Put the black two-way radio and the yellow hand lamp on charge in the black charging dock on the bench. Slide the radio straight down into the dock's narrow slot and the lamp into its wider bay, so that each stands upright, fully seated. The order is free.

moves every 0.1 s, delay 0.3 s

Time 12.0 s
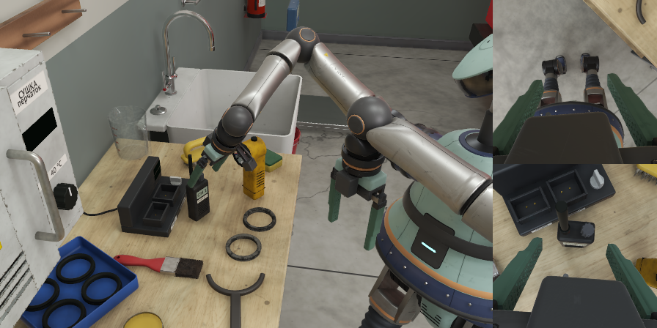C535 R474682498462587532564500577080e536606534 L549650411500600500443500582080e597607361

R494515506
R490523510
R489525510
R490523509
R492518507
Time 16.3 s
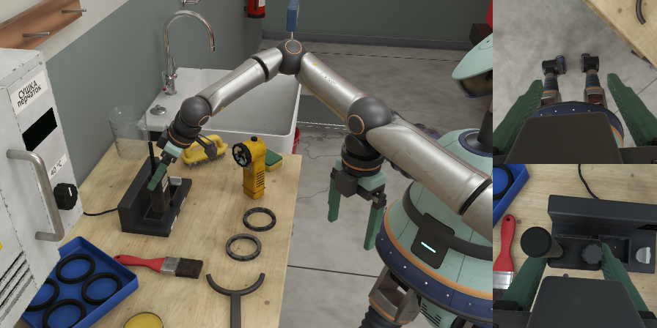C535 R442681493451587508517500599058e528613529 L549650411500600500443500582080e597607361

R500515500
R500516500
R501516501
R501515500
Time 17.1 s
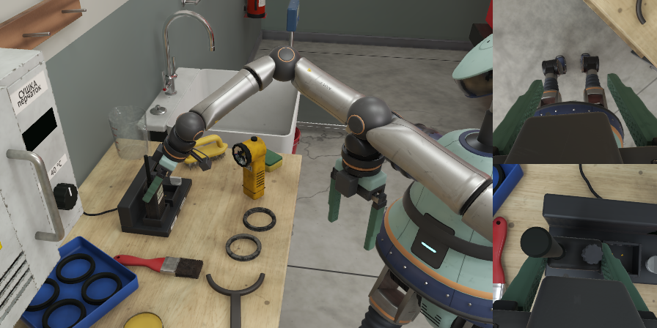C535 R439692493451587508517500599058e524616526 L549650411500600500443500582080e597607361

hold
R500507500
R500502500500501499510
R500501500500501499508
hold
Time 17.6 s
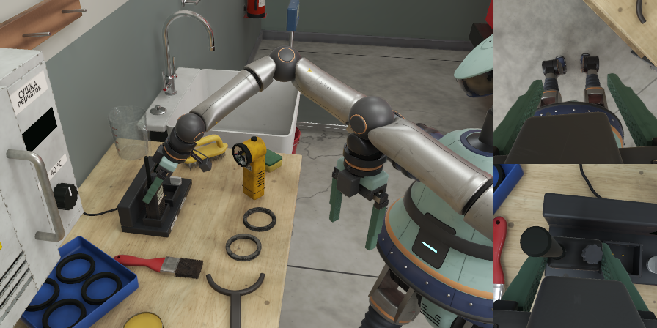C535 R439692493450586508516500599058e524616526 L550650411500600500443500582080e597608361

hold
R501498500
R503494500
R507488500
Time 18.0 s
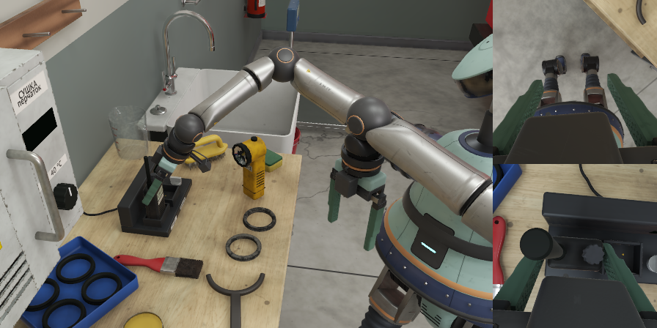C535 R439692493451587509517500599066e524615526 L549650411500600500443500582080e597608361

R514477499500501500500
R520470499500504500514
R524470503499509499500
R524475506499514497500
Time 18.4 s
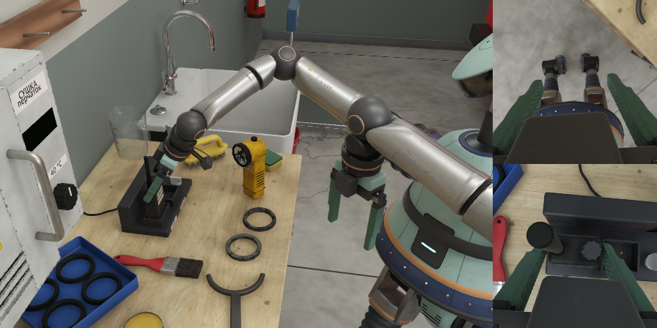C535 R441689493451587509517500599066e525614527 L549650411500600500443500582080e597607361

R521483509499517497500e507491501
R519490509499519497500
R517494510499519497500
R516495510499518497500
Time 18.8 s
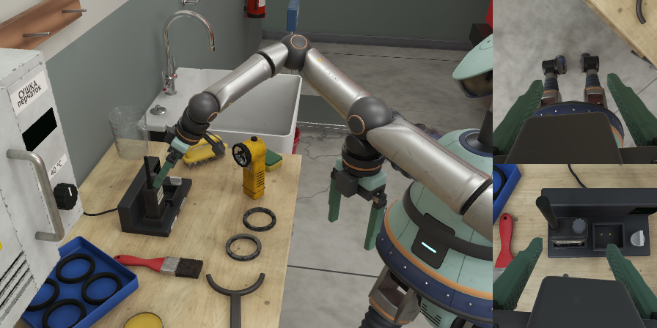C535 R450677494454588513529501596080e531609531 L549650411500600500443500582080e597608361

R516495510498518497500
R516495510498518497500
R515495510498518498500
R515494509498518498500
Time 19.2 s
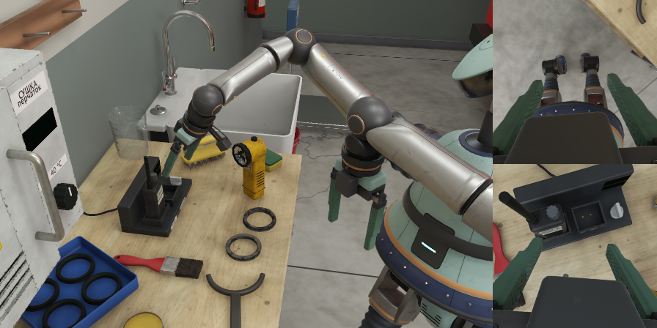C535 R459673499464590525558501582080e534605530 L549650411500600500443500582080e597608361

R516494509498518498500
R516494509498519498500
R516495509498518498500
R516495508498518498500
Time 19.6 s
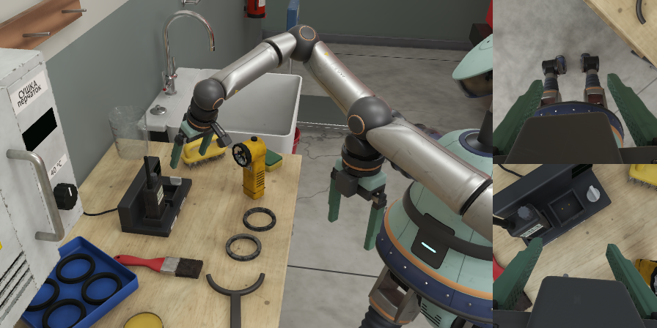C535 R465671502473592530575501566080e535603530 L549650411500600500443500582080e597608361

R516495508497518499500
R516495509497518499500
R516495508497518499500
R516496508497519499500
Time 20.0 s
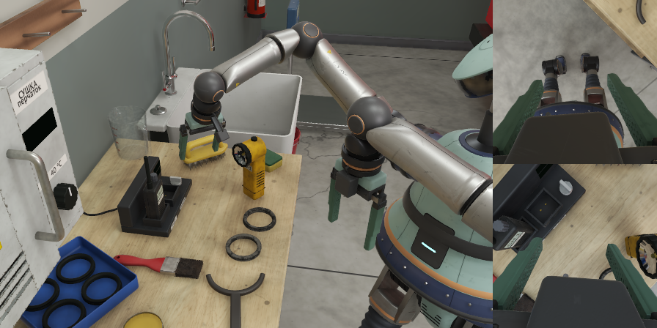C535 R472668506484593533591501542080e537602530 L549650411500600500443500582080e597608361

R516496508498518499500
R516496508498518499500
R515497508497518500500
R515498508497519500500
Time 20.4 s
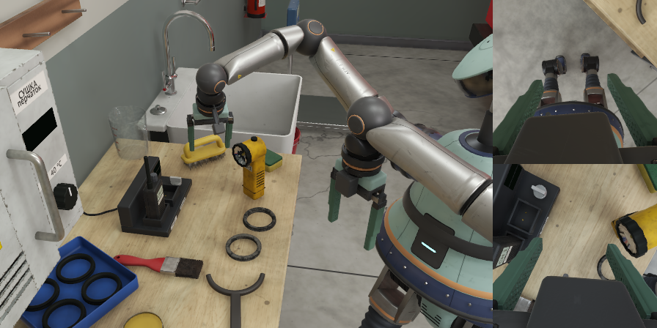C535 R479666510494595531599501516080e540601533 L549650411500600500443500582080e597608361

R516499508497518500500
R515499507497518500500
R515500507497518501500
R515501508498518501500
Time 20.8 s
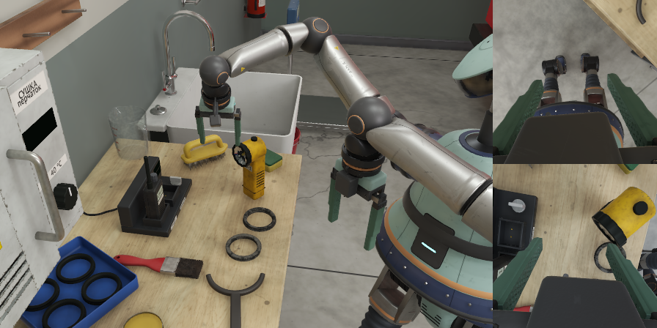C535 R485665513502596528599501488080e543601536 L549650411500600500443500582080e597608361

R515501507498518501500
R514501507498518501500
R515502507497518501500
R514502508497518501500
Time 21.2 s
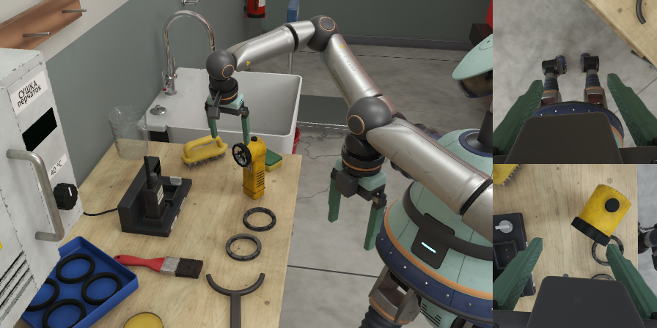C535 R492665517508597522592501461080e548601540 L549650411500600500443500582080e597608361

R513502507498517501500
R512502506498515501500
R509501504499511500500
R505501503499507500500
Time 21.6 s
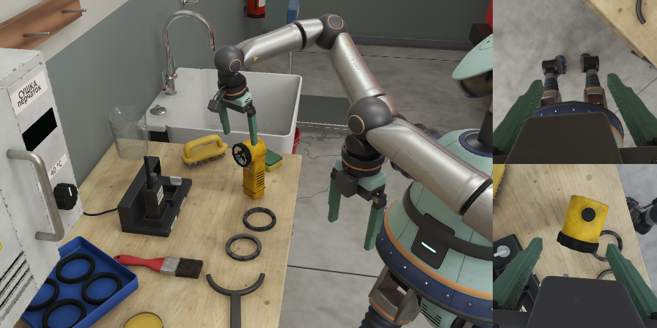C535 R498666520512598516578501438080e554601544 L549650411500600500443500582080e597608361

R502501501
hold
R500500500500500500500
hold
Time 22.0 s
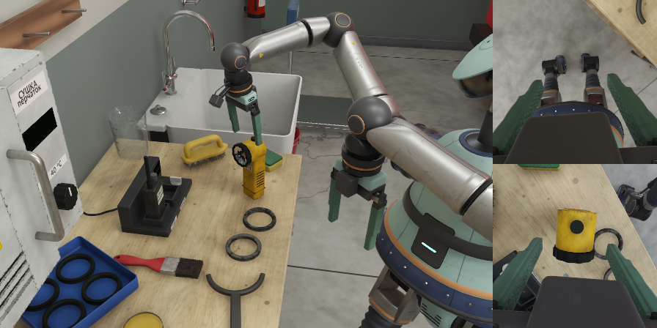C535 R502666522513598512566500425080e559601546 L549650411500600500443500582080e597608361

hold
R501506501
R503513502501499500500
R505524505
R507531506
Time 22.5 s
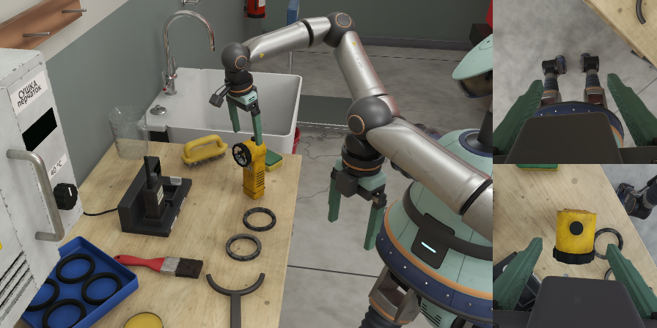C535 R503667522513599511566500424080e559601546 L549650411500600500443500582080e597608361

R507530506
R506527505
R504520504
R503514503
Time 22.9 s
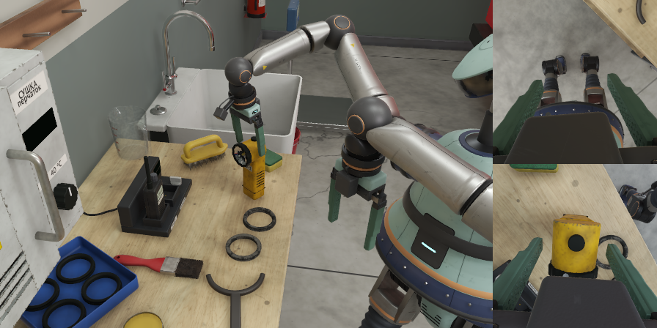C535 R505678524513598512566500425080e560603548 L549650411500600500443500582080e597608361

R501507501
R500503500
hold
hold
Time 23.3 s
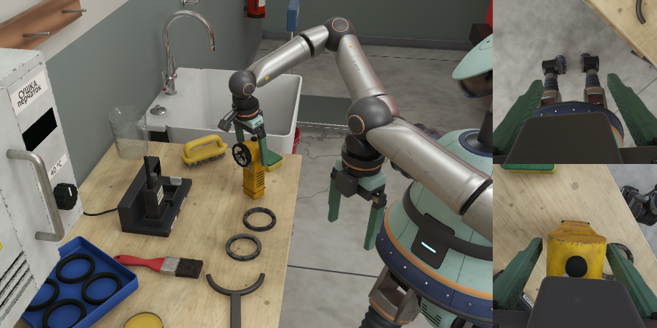C535 R507685525513598512566500425080e560605549 L549650411500600500443500582080e597608361

R500499500500500499469
hold
R500500500
hold
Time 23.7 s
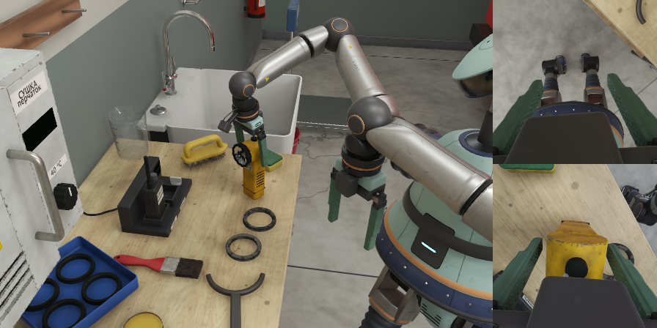C535 R507686525513598512566500425080e560605549 L549650411500600500443500582080e597608361

hold
hold
R500499500500499500500
R500494501500498500500
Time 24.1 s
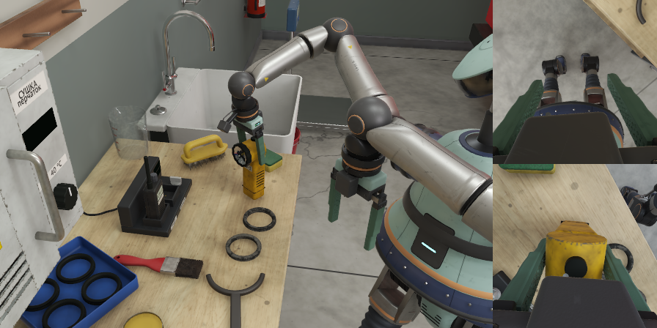C535 R507686525514598512566500425059e559605549 L549650411500600500443500582080e597608361

R500486501500495500500
R499474500500491501500
R498465499500487501500
R495466499500484500500
R492472499500482500500
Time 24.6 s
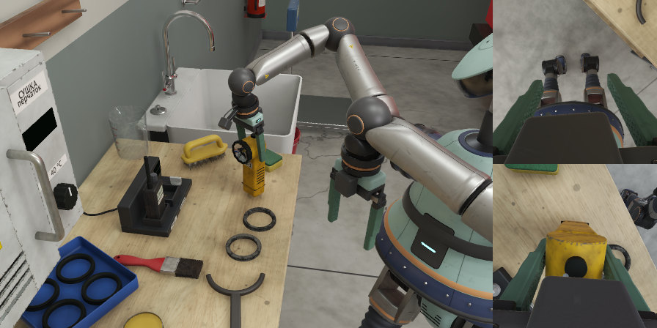C535 R507682526513598513570500429059e560605549 L549650411500600500443500582080e597608361

R489482498500482500500e495499497
R488488498500482500500
R487494497500482500500
R485497497500482500500
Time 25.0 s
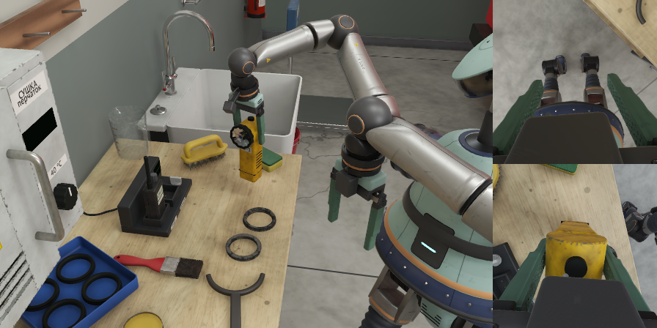C535 R504669525509598515586500448059e562603549 L549650411500600500443500582080e597608361

R485499496500481500500
R485499496500482500500
R485500496500482500500
R485500497500482501500
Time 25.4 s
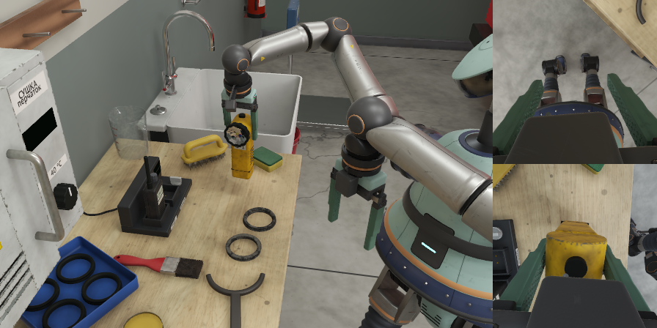C535 R498667524505598517596500474059e558605548 L549650411500600500443500582080e597608361

R485499497500482501500
R485499496500482500500
R485499496500482500500
R485499496500482500500
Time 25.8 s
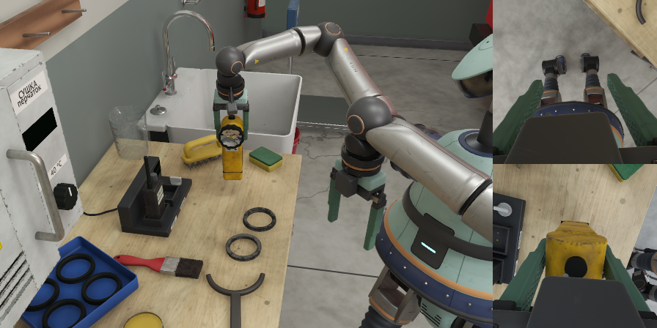C535 R491668523500598518600500501059e553608548 L549650411500600500443500582080e597608361

R485499496500482500500
R486499495500482500500
R485499496500482501500
R485499496500482501500
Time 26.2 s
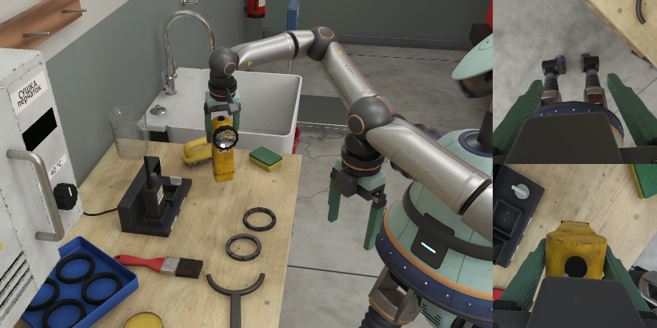C535 R484668521495598517596500528059e549611548 L549650411500600500443500582080e597608361

R486499496500482500500
R486499495500482500500
R485499495500482500500
R485499495500481500500
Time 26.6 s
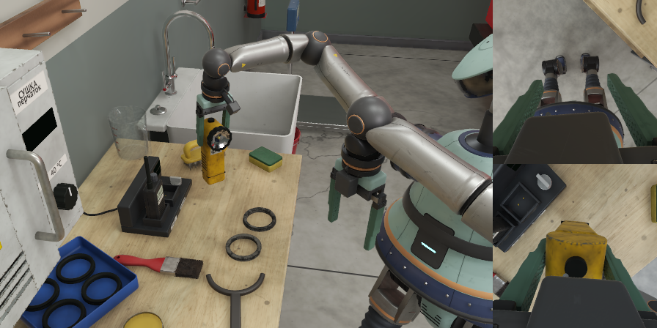C535 R478668519490598515585500553059e545613547 L549650411500600500443500582080e597608361

R486499496500481500500
R486499496500482501500
R485499495500482501500
R485499495500482500500
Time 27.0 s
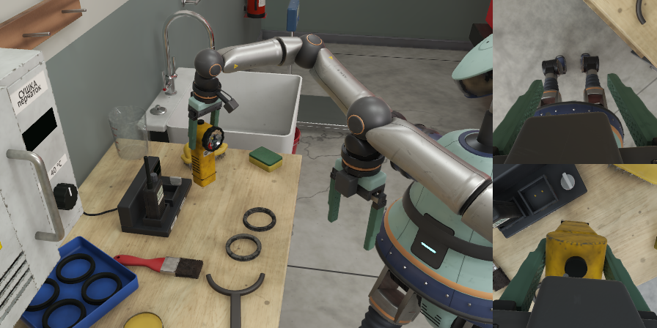C535 R471668517487598512566500575059e542615545 L549650411500600500443500582080e597608361

R486499495500482500500
R486499495500482501500
R487499496501483501500
R489498496501485500500
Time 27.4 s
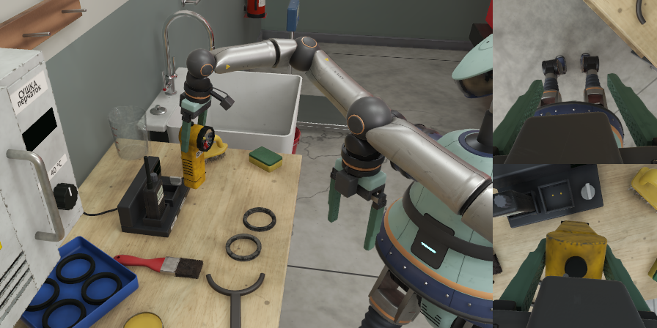C535 R465669515484598508544500590059e538616543 L549650411500600500443500582080e597608361

R492498497500489500500
R495498498500493500500
hold
hold
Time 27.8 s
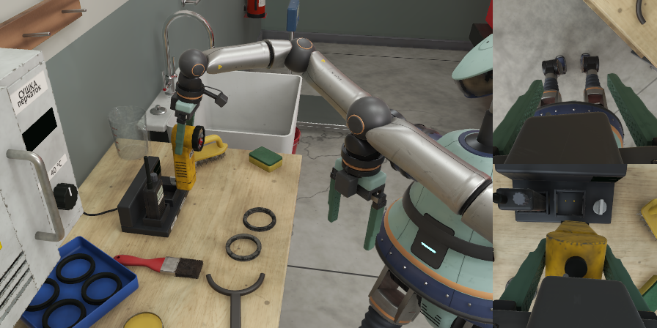C535 R459669514483598504521499598059e535615540 L549650411500600500443500582080e597608361

hold
hold
R494499500
R487500500499500500500
R480501500
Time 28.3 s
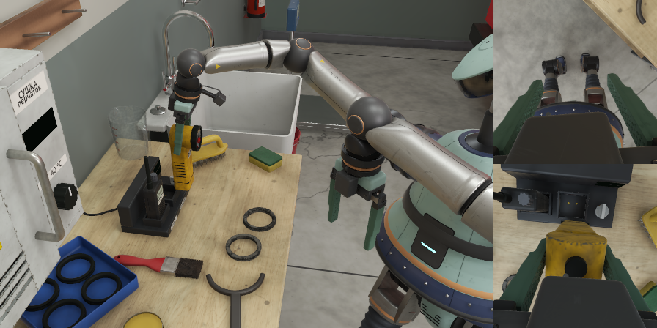C535 R458669513482598504517499599059e535615539 L549650411500600500443500582080e597608361

R478501501
R479502500
R483503500500500500500
R488504501
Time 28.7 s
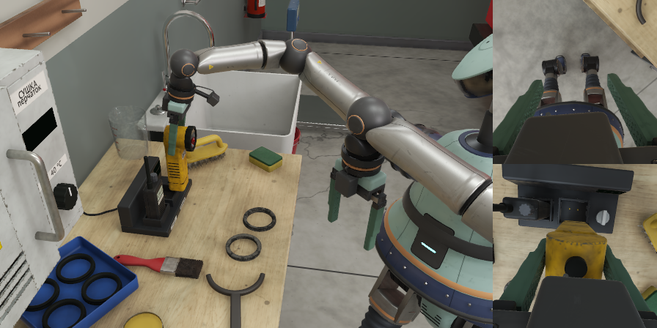C535 R453669514483598503517500599059e531614535 L549650411500600500443500582080e597608361

R493505501
R498509500
R500513500
R501515500
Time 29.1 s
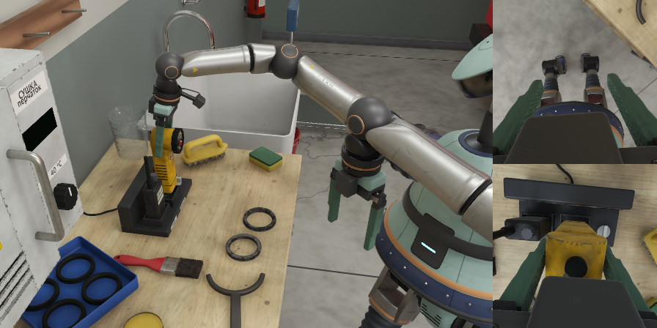C535 R446671514483599503517500599059e526614527 L549650411500600500443500582080e597608361

R501516500
R500518500
R500518500
R500515500
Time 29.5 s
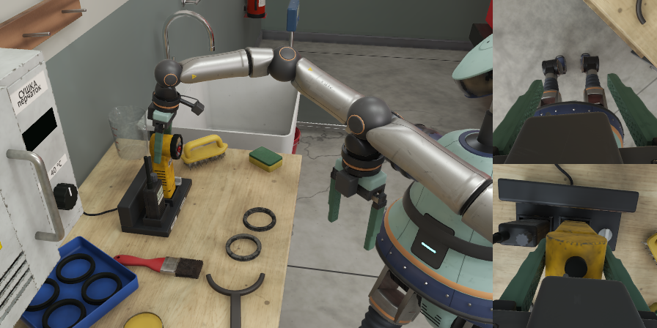C535 R445676514483598503517500599059e525616528 L549650411500600500443500582080e597608361

R500513500
R500514500
hold
hold
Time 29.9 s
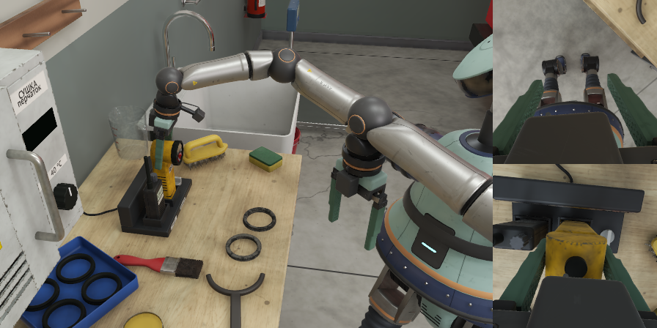C535 R445680514482598503517500599059e525617528 L550650411500600500443500582080e597608361

R500507500
R500503500499500499510
R500501500499500499508
hold
hold
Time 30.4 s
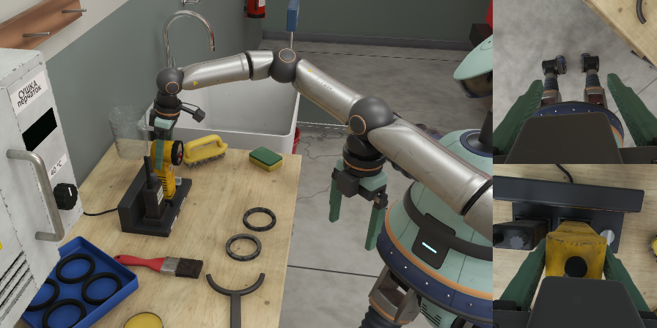C535 R445681514483598503517500599065e525617528 L549650411500600500443500582080e597608361

R500499500
R501494500
R502485500
R505473500
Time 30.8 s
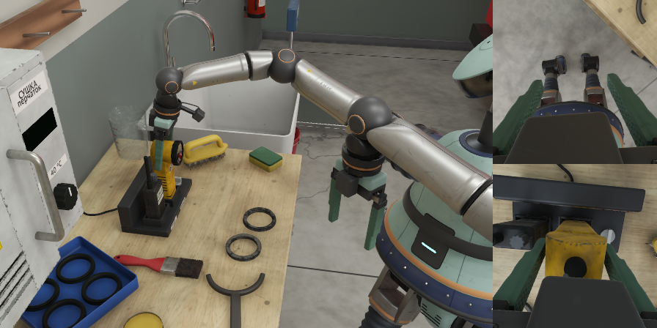C535 R445680514483599502517500599067e525618528 L549650411500600500443500582080e597608361

R507462499500500500512
R507457499
R506458499
R505468499
